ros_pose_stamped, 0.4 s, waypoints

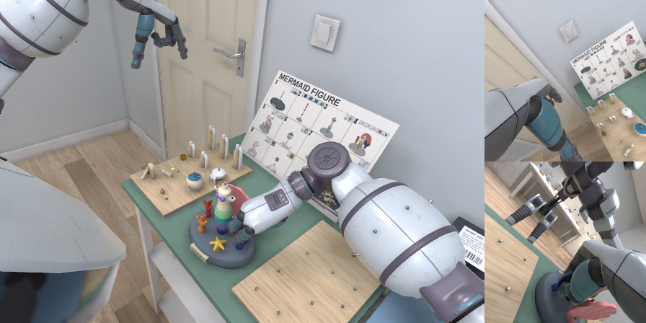R 559 128 71, -14 40 -90, -96 15 22, 0, tips 19 46 152, 25 65 155, 9 56 79. L 636 562 331, 0 0 -100, -100 0 0, 85, tips 22 14 152, 22 -129 153, 8 -54 93. Camera 239 -167 609, 57 56 -60, 74 -67 8
right_pose: {position: {x: 0.5593, y: 0.1280, z: 0.0706}, orientation: {x: -0.617, y: 0.756, z: 0.206, w: 0.074}}
right_gripper: {position: 0.0000}
right_thumb: {thumb_x: 0.0191, thumb_y: 0.0461, thumb_z: 0.1520}
right_index: {index_x: 0.0251, index_y: 0.0653, index_z: 0.1553}
right_middle: {middle_x: 0.0087, middle_y: 0.0560, middle_z: 0.0787}
left_pose: {position: {x: 0.6359, y: 0.5619, z: 0.3306}, orientation: {x: 0.707, y: -0.707, z: 0.000, w: 0.000}}
left_gripper: {position: 0.0851}
left_thumb: {thumb_x: 0.0215, thumb_y: 0.0138, thumb_z: 0.1518}
left_index: {index_x: 0.0219, index_y: -0.1292, index_z: 0.1526}
left_middle: {middle_x: 0.0082, middle_y: -0.0542, middle_z: 0.0930}

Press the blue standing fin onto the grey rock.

right_pose: {position: {x: 0.5589, y: 0.1288, z: 0.0749}, orientation: {x: -0.618, y: 0.755, z: 0.205, w: 0.074}}
right_thumb: {thumb_x: 0.0191, thumb_y: 0.0449, thumb_z: 0.1521}
right_index: {index_x: 0.0248, index_y: 0.0664, index_z: 0.1553}
right_middle: {middle_x: 0.0087, middle_y: 0.0561, middle_z: 0.0787}
left_pose: {position: {x: 0.6199, y: 0.5475, z: 0.3309}, orientation: {x: 0.704, y: -0.710, z: 0.008, w: 0.011}}
left_gripper: {position: 0.0620}
left_thumb: {thumb_x: 0.0213, thumb_y: -0.0005, thumb_z: 0.1529}
left_index: {index_x: 0.0215, index_y: -0.1072, index_z: 0.1543}
left_middle: {middle_x: 0.0081, middle_y: -0.0545, middle_z: 0.0925}
